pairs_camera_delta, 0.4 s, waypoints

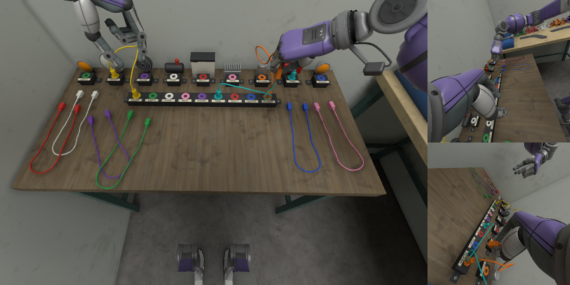R 174 -192 466, -8 7 99, -99 -9 -7, 2, tips 16 35 123, 17 58 125, 7 44 63, -10 42 56. L -158 -159 331, 10 66 74, -91 36 -20, 14, tips 15 -26 124, 15 -67 126, 6 -44 75, -10 -40 66. Base. Head 0 62. Camera 482, 0 -47 -88

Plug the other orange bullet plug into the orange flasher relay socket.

R: position x=+10 y=-53 z=+42 rotation rx=+14.9 ry=-2.0 rz=-8.5 grip=-2 thumb thumb_x=+1 thumb_y=+15 thumb_z=-5 index index_x=+2 index_y=-16 index_z=-6 middle middle_x=+0 middle_y=+0 middle_z=+0 ring ring_x=+0 ring_y=+0 ring_z=+0 | L: position x=+0 y=+0 z=+0 grip=+1 thumb thumb_x=+0 thumb_y=+0 thumb_z=+0 index index_x=-1 index_y=+0 index_z=+0 middle middle_x=+0 middle_y=+0 middle_z=+0 ring ring_x=+0 ring_y=+0 ring_z=+0 | base forward=+0 left=+0 turn_left=+0.0
